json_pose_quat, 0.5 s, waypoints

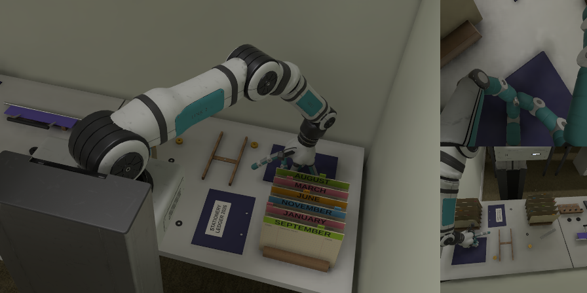R 562 -306 25, -16 25 -95, 99 2 -16, 1, tips 0 -8 131, 109 -36 132, 6 6 133, -5 6 132, -109 -36 132. Base. Camera -487 -351 1135, 70 18 -69, 27 -96 2
{"arm": {"position": [0.562, -0.306, 0.025], "rotation": [0.147, -0.697, -0.700, -0.034], "gripper": 0.001, "thumb": [0.000, -0.008, 0.131], "index": [0.109, -0.036, 0.132], "middle": [0.006, 0.006, 0.133], "ring": [-0.005, 0.006, 0.132], "little": [-0.109, -0.036, 0.132]}, "base": [0.000, 0.000, 0.000]}

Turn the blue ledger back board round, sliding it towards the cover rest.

{"arm": {"position": [0.562, -0.306, 0.026], "rotation": [0.146, -0.658, -0.738, -0.028], "gripper": 0.006, "thumb": [0.000, 0.009, 0.114], "index": [0.098, -0.032, 0.140], "middle": [-0.007, -0.010, 0.115], "ring": [0.006, -0.009, 0.115], "little": [-0.098, -0.032, 0.140]}}
